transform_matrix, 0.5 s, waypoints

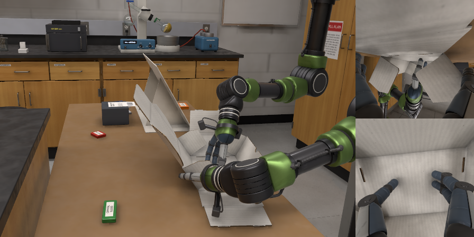R 462 -11 21, 24 -4 -97, -5 -100 3, 70, tips 0 -44 146, 12 42 146, -12 43 147. L 472 122 26, -25 -80 -54, 94 -34 8, 126, tips 0 103 127, 12 -101 129, -12 -100 130. Base. Camera 692 947 464, -12 -95 -29, -99 11 3
right matrix: 0.969 -0.053 0.241 0.462 -0.044 -0.998 -0.044 -0.011 0.243 0.032 -0.970 0.021; gripper: 0.070; thumb: 0.000 -0.044 0.146; index: 0.012 0.042 0.146; middle: -0.012 0.043 0.147
left matrix: 0.247 0.936 -0.251 0.472 0.487 -0.344 -0.803 0.122 -0.838 0.076 -0.541 0.026; gripper: 0.126; thumb: 0.000 0.103 0.127; index: 0.012 -0.101 0.129; middle: -0.012 -0.100 0.130
base: 0.000 0.000 0.000

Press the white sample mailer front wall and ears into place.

right matrix: 0.969 -0.051 0.240 0.462 -0.042 -0.998 -0.043 -0.011 0.242 0.032 -0.970 0.009; gripper: 0.072; thumb: 0.000 -0.047 0.146; index: 0.012 0.043 0.146; middle: -0.012 0.040 0.148
left matrix: 0.160 0.985 -0.069 0.444 0.512 -0.143 -0.847 0.105 -0.844 0.100 -0.527 0.030; index: 0.012 -0.102 0.128; middle: -0.012 -0.102 0.128
